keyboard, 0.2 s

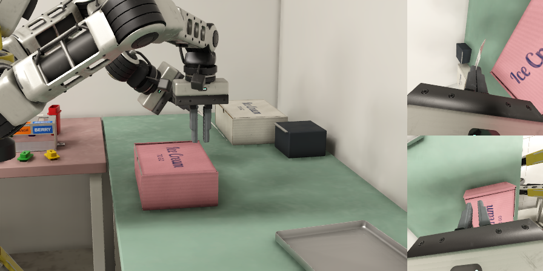R -6 357 1315, 0 100 0, -98 0 -18, 14. L -28 335 1503, 73 55 40, -56 82 -10, 0. Base. Camera 519, 0 26 97, 100 0 0

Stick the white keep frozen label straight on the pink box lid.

L> a30 s32
